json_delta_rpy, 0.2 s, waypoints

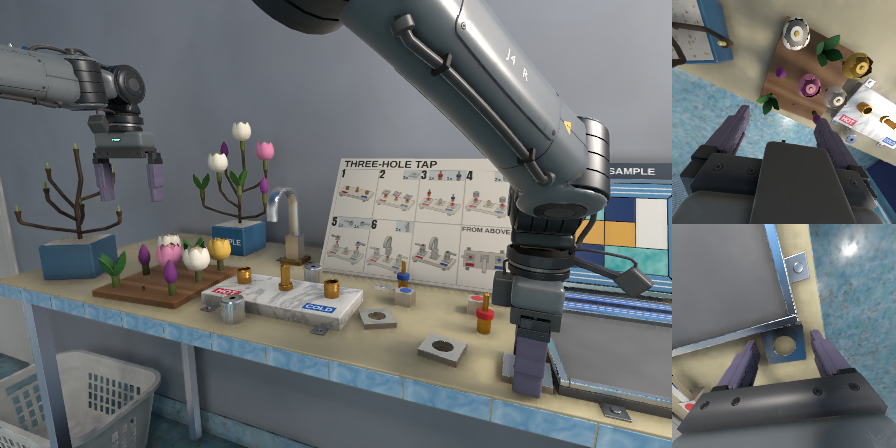R 145 -503 15, 0 0 -100, -92 38 -1, 72. L 389 172 196, 0 0 -100, 0 -100 0, 94. Base. Camera -267 -299 275, 98 9 -20, 9 -100 0

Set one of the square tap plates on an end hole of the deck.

{"right": {"position": {"x": -0.5, "y": 0.1, "z": -1.1}, "rotation": {"roll": 0.5, "pitch": 0.4, "yaw": -0.1}, "grip": 0.45}, "base": {"forward": -0.3, "left": -0.5, "turn_left": 0.0}}
